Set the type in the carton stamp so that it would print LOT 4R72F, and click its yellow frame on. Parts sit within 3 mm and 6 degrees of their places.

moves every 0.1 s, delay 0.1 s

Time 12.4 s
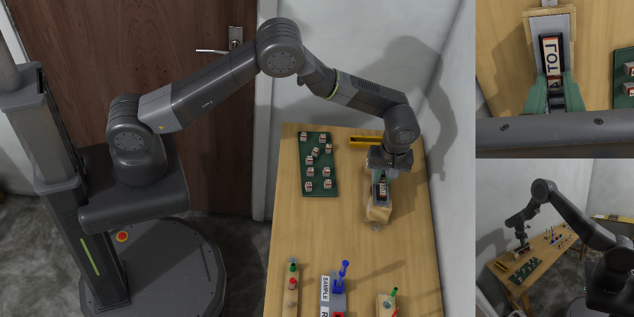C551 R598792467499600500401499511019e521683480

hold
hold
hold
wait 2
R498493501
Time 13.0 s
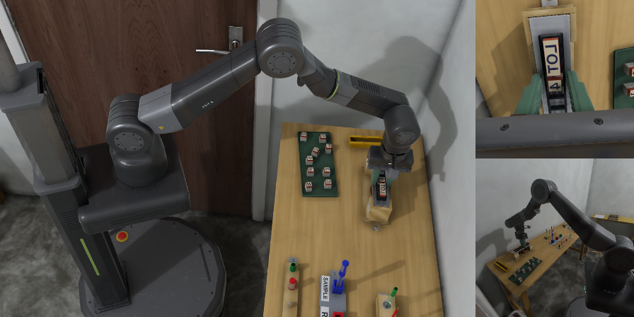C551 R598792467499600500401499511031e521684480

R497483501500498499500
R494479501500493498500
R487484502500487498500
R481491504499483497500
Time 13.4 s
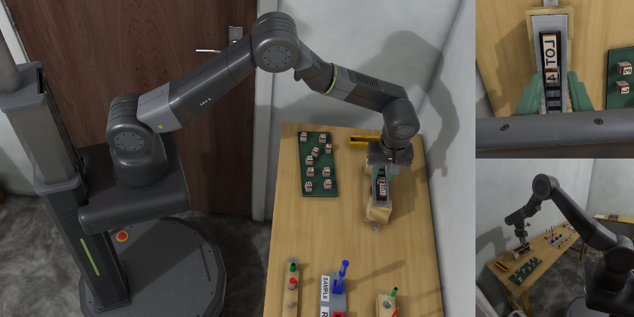C551 R595786468501600500400501501031e517678480

R479495505499481497500
R479497505499481497500
R479499504499481497500
R479499504499481497500
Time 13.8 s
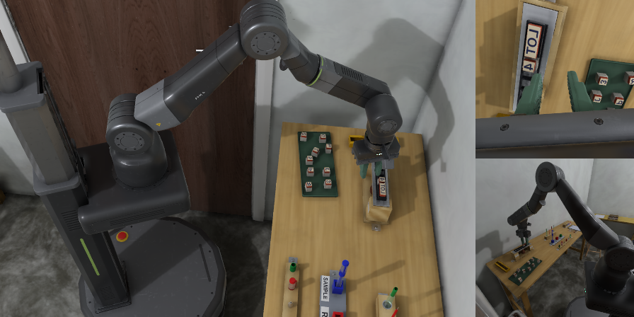C551 R586785469506600500404506473031e510670481

R479499504499481497500
R479499505499481497500
R478500505498481497500
R478500504498481497500
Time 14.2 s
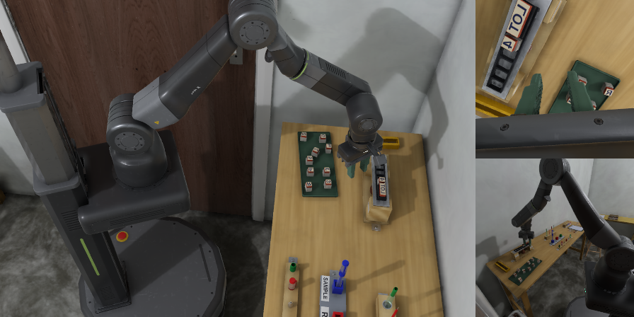C551 R579785471510599501414509450031e506665482

R479500504498481498500
R479501504497481498500
R479501504497482497500
R479501504497482497500
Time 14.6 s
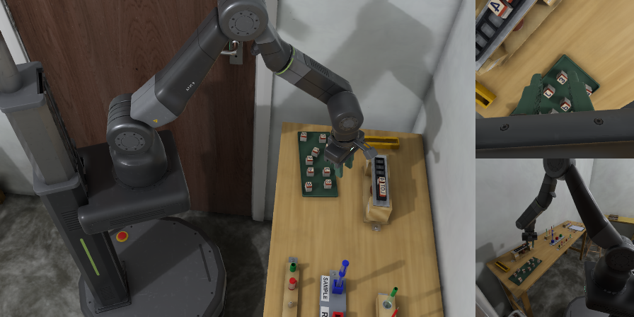C551 R569786473515599500435510425031e499659483

R479502504497481497500
R479503504497481497500
R479503504497482497500
R479505504497482497500
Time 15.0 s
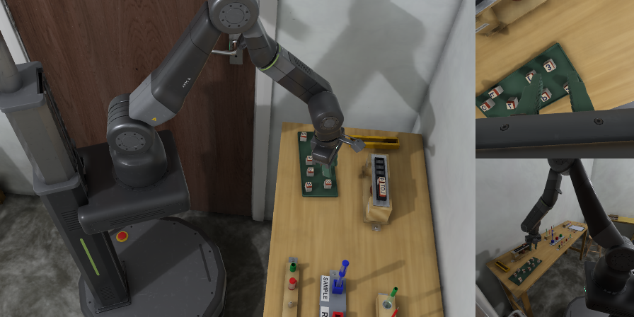C551 R561787474519598500455509411031e495656484

R480506504496481497500
R481507503496481497500
R481509503496482497500
R483511503496482497500
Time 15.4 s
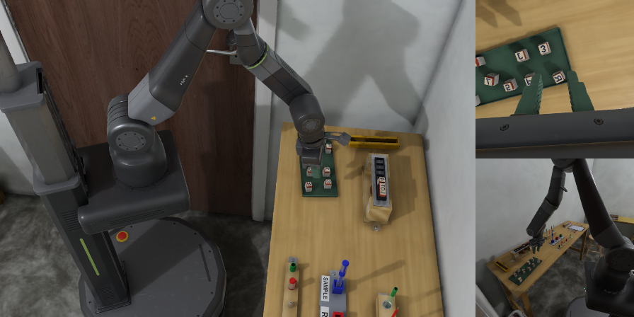C551 R552790476524597501485504401031e492654485

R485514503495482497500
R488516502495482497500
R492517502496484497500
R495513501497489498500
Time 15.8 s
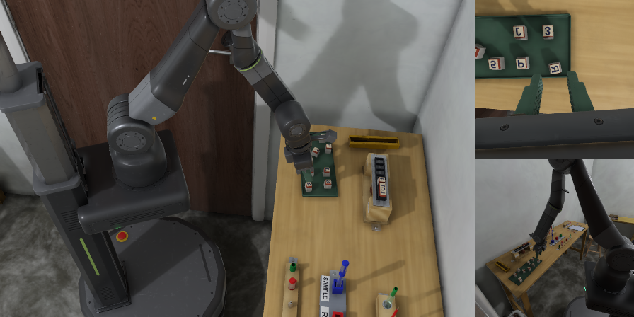C551 R548796476527596501509498400031e494656486

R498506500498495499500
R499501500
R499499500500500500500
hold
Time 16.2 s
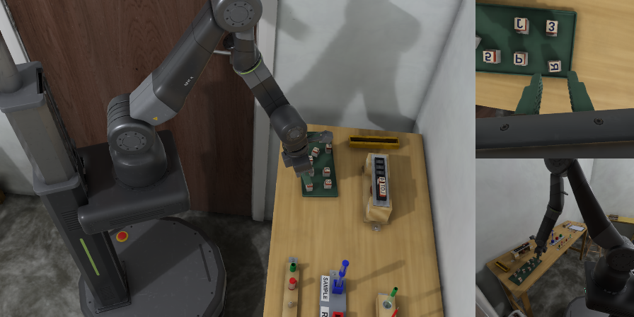C551 R547799477528596501516496401031e497658487

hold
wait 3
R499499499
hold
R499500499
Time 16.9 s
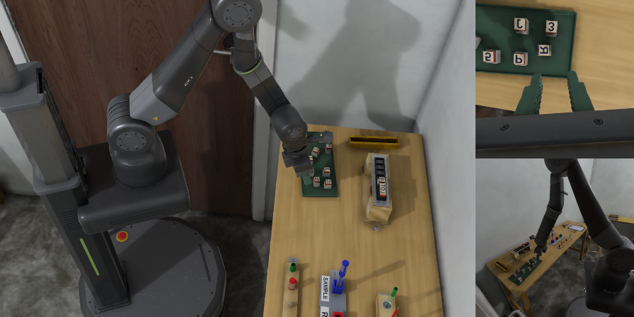C551 R547799476528596501516496401031e497658487

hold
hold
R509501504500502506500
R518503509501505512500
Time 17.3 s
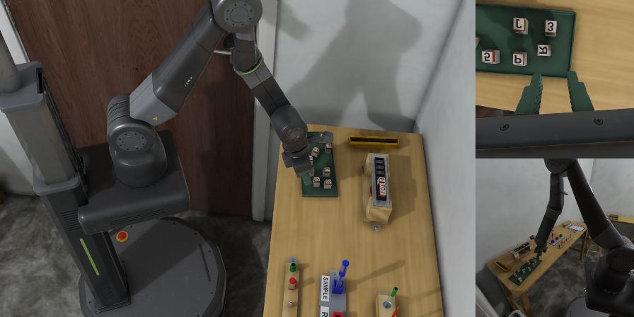C551 R547799476527596501516496401031e497658487

R520510512501506516500
R516516510501506517500
R510518506500505513500
R503516502500504508500
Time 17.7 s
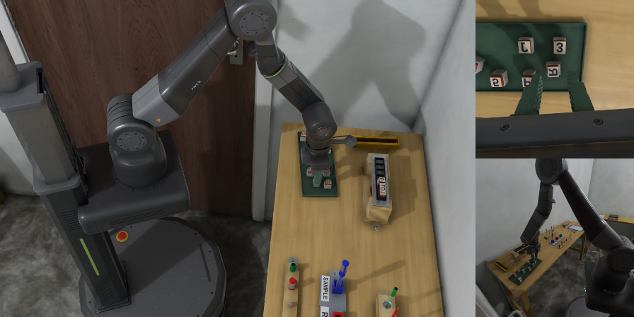C551 R556804481505600500508500400031e505665489

R499513500
R499511499500500501469
R499507500500500500500
R500503500
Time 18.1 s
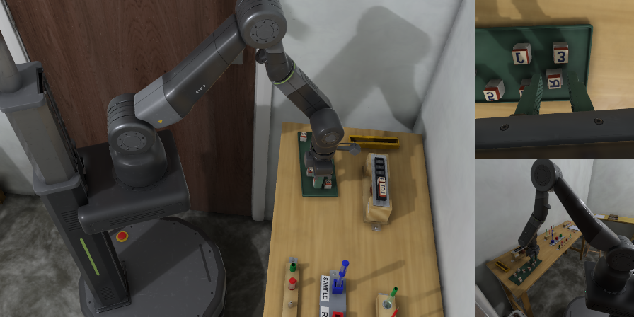C551 R556810481499600500505500400031e511671490

hold
hold
hold
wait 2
R499490500500495500500
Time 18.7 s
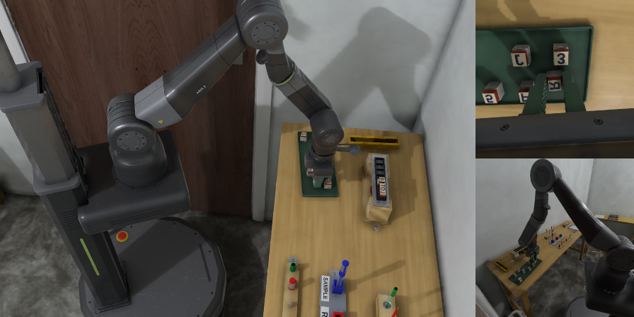C551 R556811481500600500505500400019e511672490

R499480500500491500500
R499473500500486500500
R500472500500483500500
R503473499500482500500
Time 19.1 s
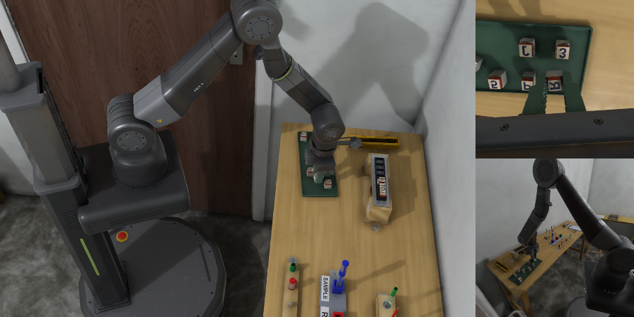C551 R556804481500600500517500402019e507667489

R506474499500482500500
R510475498500482500500
R513476497500482500500
R517480496500482500500
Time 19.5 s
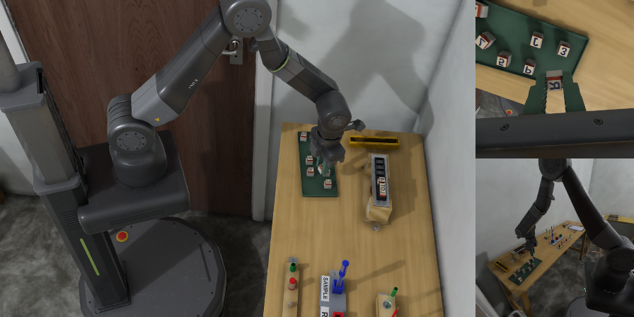C551 R560791480500600500546500411019e501661487

R520483496500482500500
R522487495500482500500
R524490494500482500500
R525493494500482500500
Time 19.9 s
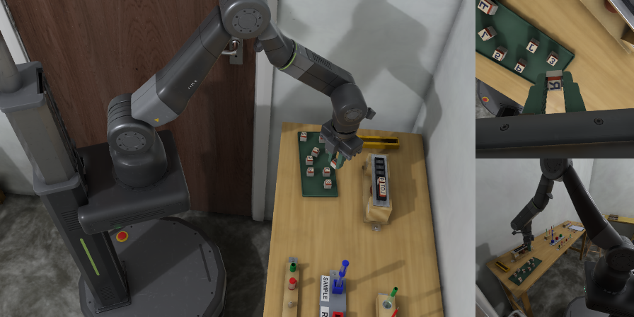C551 R569785478500600500568500427019e503663486

R525495495500482500500
R525496495500482499500
R526498494500482499500
R526499494500482500500
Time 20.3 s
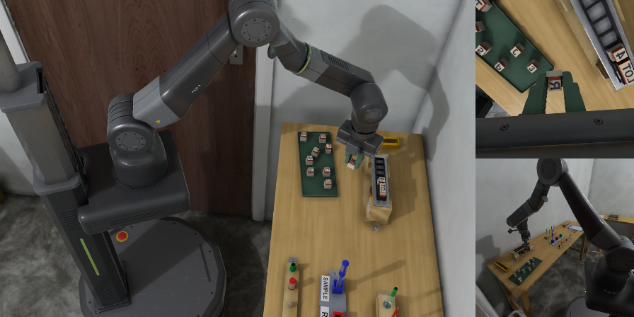C551 R580783476500600500586500448019e508668484

R526499494500482500500
R526499495500482499500
R525500495500483499500
R522502495500484500500
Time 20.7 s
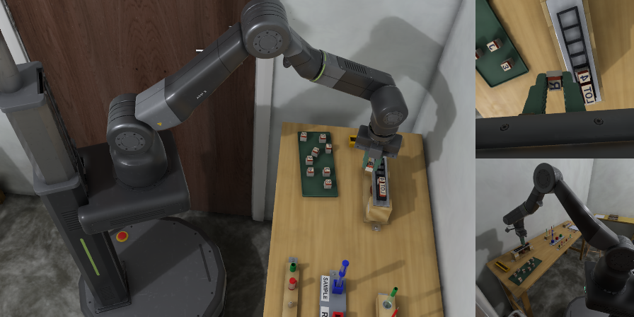C551 R592783474500600500596500473019e515676483

R518504496500487500500
R510503498500493499500
hold
hold
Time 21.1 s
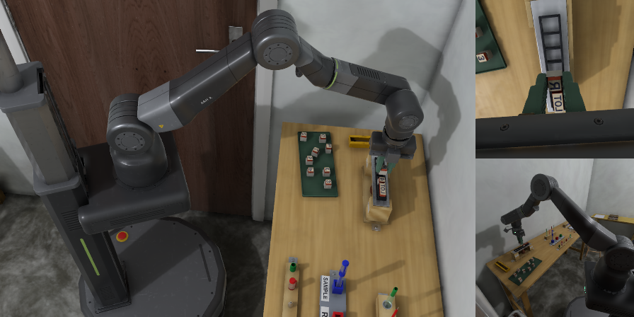C551 R599784472500600500599500488019e518680483

R498499500500500500500
R499500500
R499503500
R498505500500499500500
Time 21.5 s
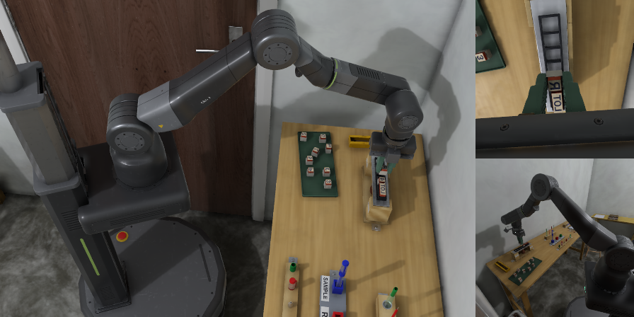C551 R598784472500600500599500488019e518680483

R498508501
R499509501
R499509501
R499507500
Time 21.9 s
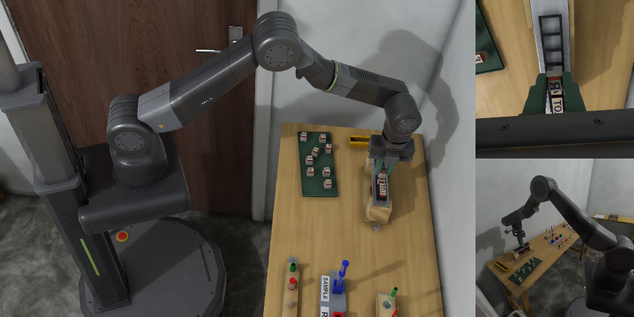C551 R598788472500600500599500489019e519682483

R499506500
R499505500
R499505500
R499504500
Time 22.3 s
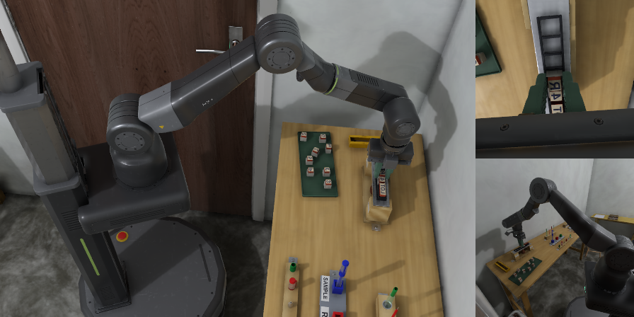C551 R598791472500600500599500489019e520683483

hold
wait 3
R499500500500500500512
hold
hold
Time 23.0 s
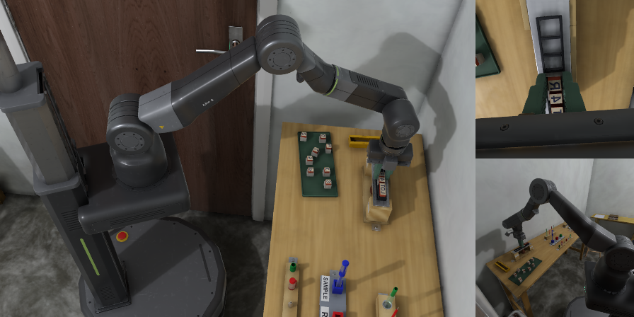C551 R598792472500600500599500489019e521684483

hold
R498493501
R496481502500501499500
R488477510501503497500
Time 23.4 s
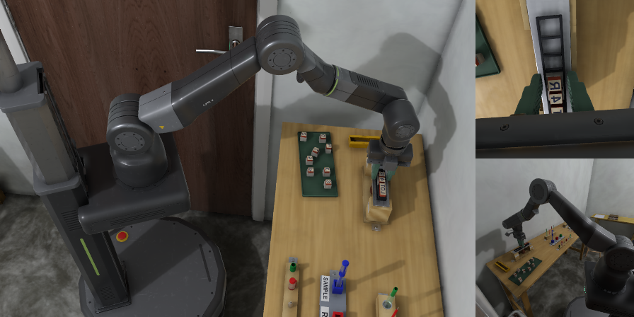C551 R598792472500600500599500489031e520683483

R474483522502506495500
R463492531502509493500
R459496535502510492500
R459499535503509492500
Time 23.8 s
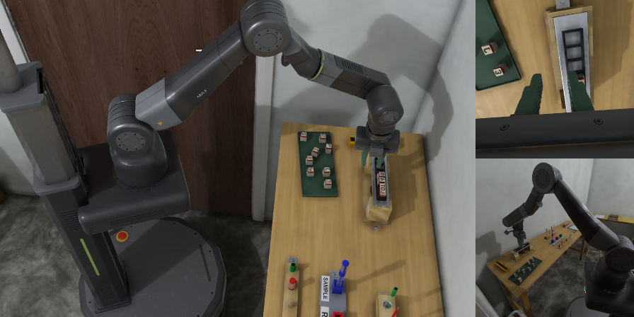C551 R589785480507600502598494481031e511671486

R459501535503509493500
R459504534504509493500
R459507534504509493500
R461513532504509493500
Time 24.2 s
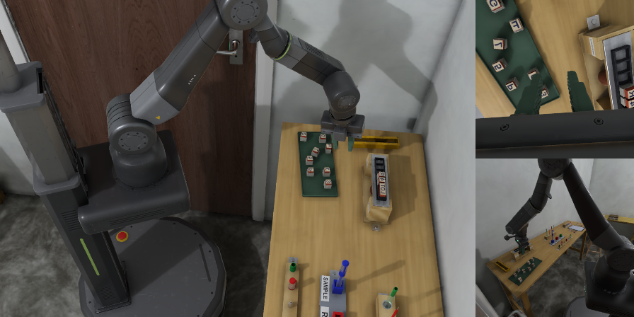C551 R571786495519598505593484467031e498660493

R465520530504509493500
R473525522504508494500
R484526513504506495500
R492520505503504497500
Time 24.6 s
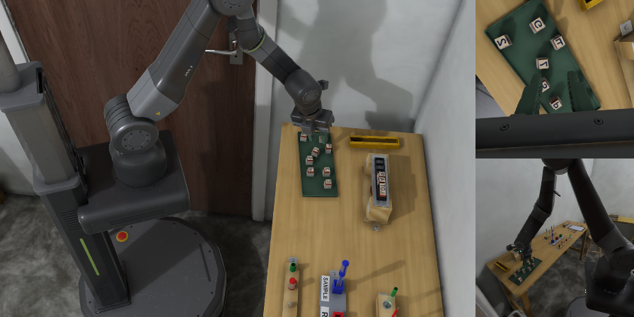C551 R557794507529595507586477454031e493658502

R496509501
hold
R499499500
hold
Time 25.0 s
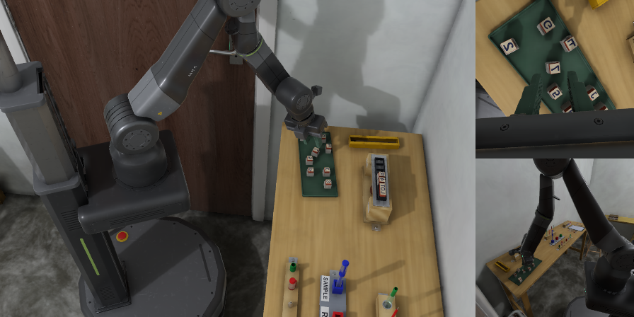C551 R555799508532594509583476450031e496661504

R502503499498500504500
R505507500497500510500
R507511502496500515500
R505513502496500518500
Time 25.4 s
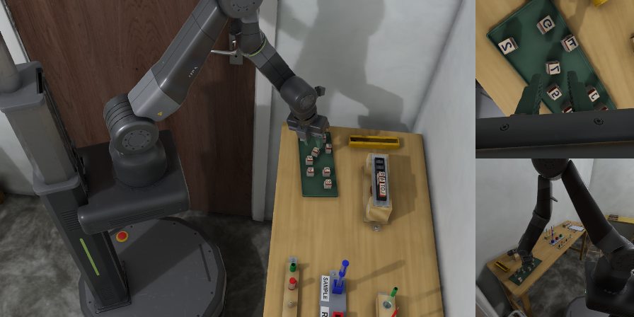C551 R556801509523597506585483451031e499664505

R502514501496500517500
R500513500497500513500
R499512500498500508500
R499511500
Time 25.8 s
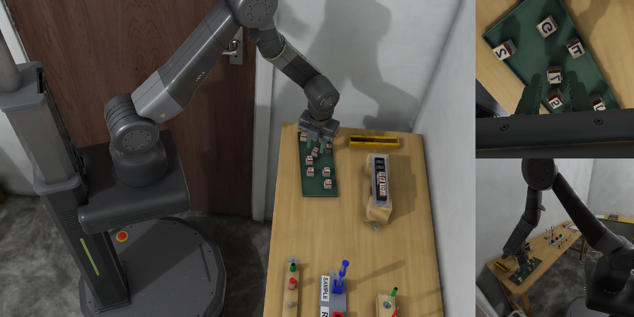C551 R558807509503600500587498452031e505670506

R499508500500500500469
R500504500
R500501499
hold
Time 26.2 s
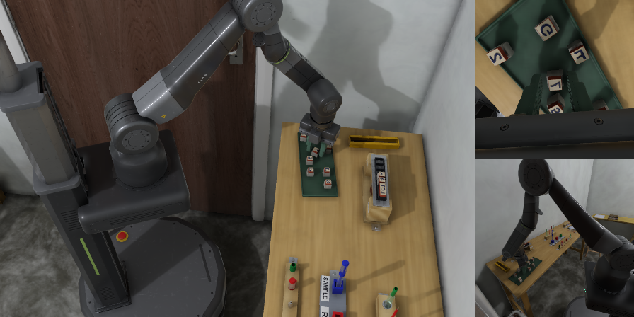C551 R558810509500600500587500452031e508674507

R499500500
hold
hold
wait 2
R499487500500498500500
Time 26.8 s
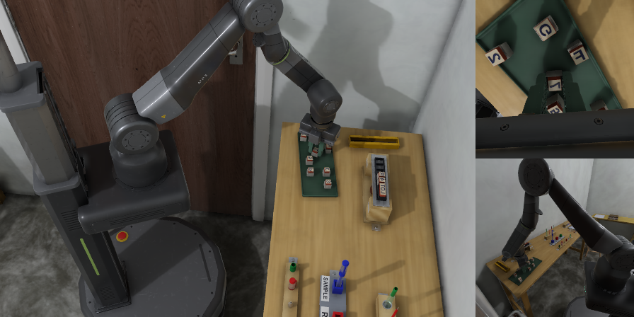C551 R558810509500600500587500452019e508674507

R500473499500496500500
R503459496500494500500
R509454492500493500500
R519456484500492500500
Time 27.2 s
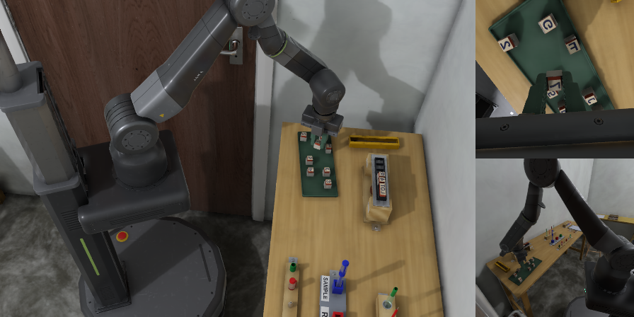C551 R560795508500600500591500459019e501665503

R528464476500491500500
R536474471500491500500
R540483468500491500500
R541492466500491500500
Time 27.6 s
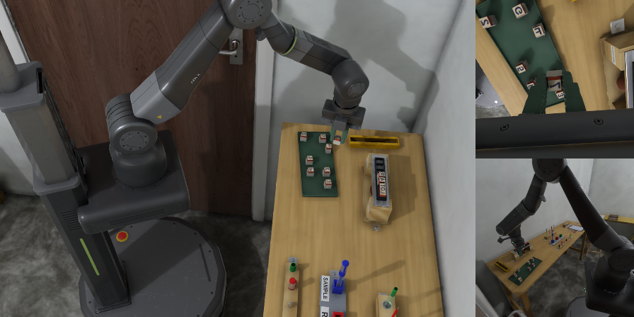C551 R572784498500600500595500470019e501664497

R542496465500491500500
R541498466500492500500
R539500468500492499500
R532503474500493499500
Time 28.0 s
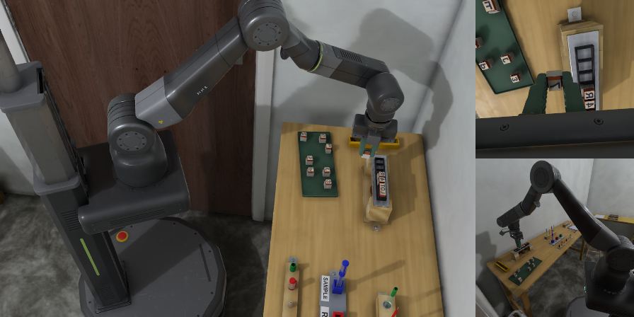C551 R592783482499600500599501484019e514675488

R522504481500495499500
R511503491
R503500497
hold
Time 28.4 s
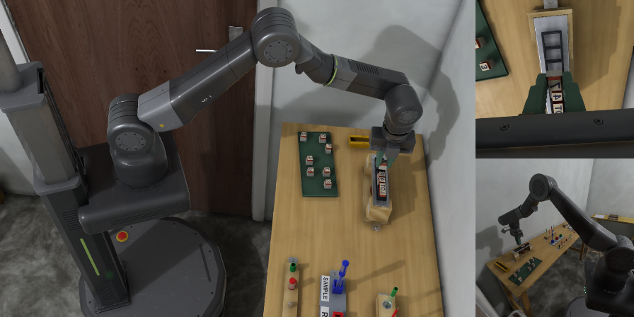C551 R599784477500600500599500488019e518680485

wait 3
R499499501
R499499502
hold
hold
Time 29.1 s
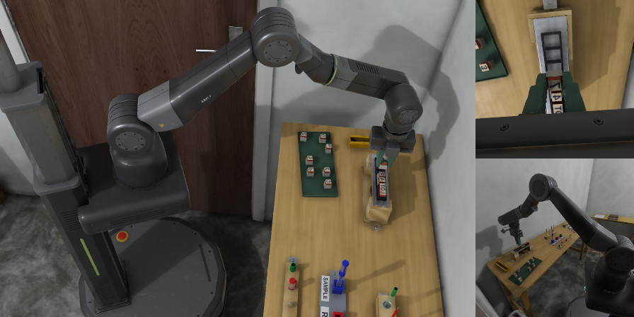C551 R599784477500600500599500488019e518680485

hold
R498503500
R498506500
R498508500
R499509500
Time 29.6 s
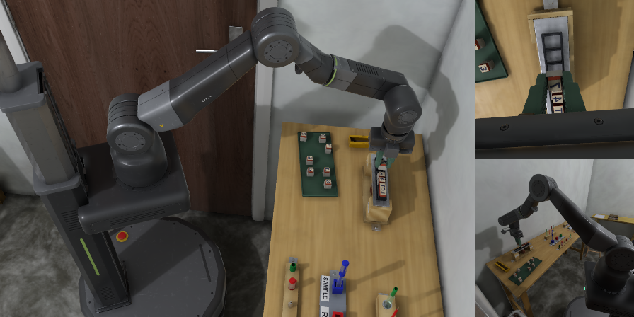C551 R599786477500600500599500488019e518681485

R499509500
R499507500
R499505500
R499505501
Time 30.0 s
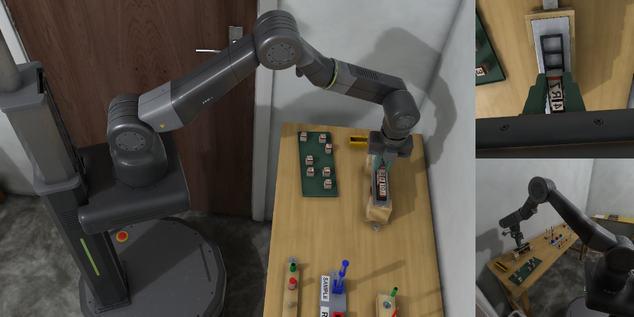C551 R599790477500600500599500488019e520683485

R499505501
R499504500
R499502500
hold
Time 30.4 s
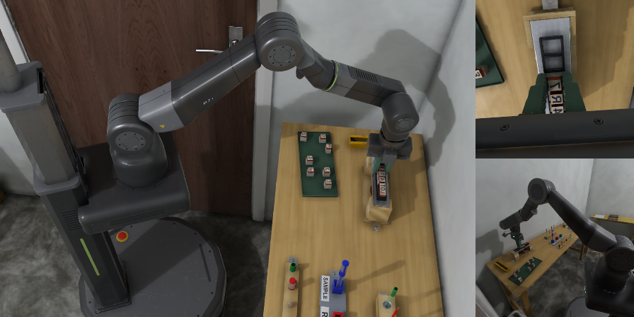C551 R599792477500600500599500488019e520684486

hold
R499500500500500500512
hold
hold
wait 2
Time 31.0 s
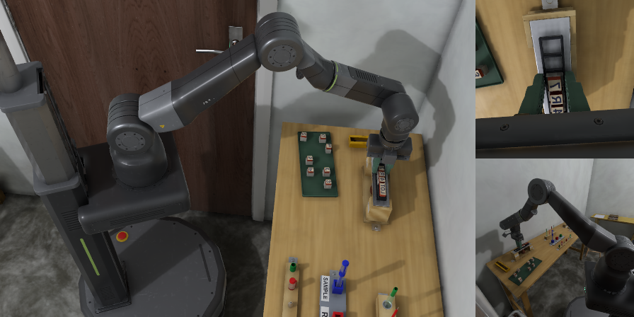C551 R599792477500600500599500488031e521684486

hold
R498492501
R496481503
R488478511500500498500
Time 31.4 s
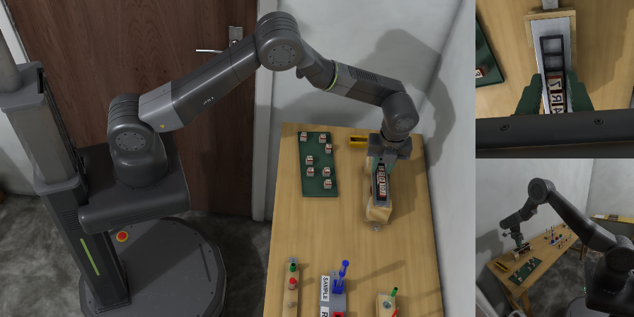C551 R599790477500600500599500488031e520683485

R474484523501500496500
R464492533502500495500
R460496537502501494500
R459498537502501494500
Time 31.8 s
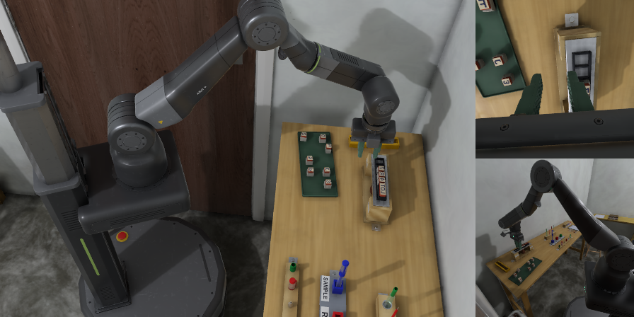C551 R585785490507600503599493488031e508669491

R459499537502500495500
R460500537503500495500
R460501537503501494500
R460503536502501494500
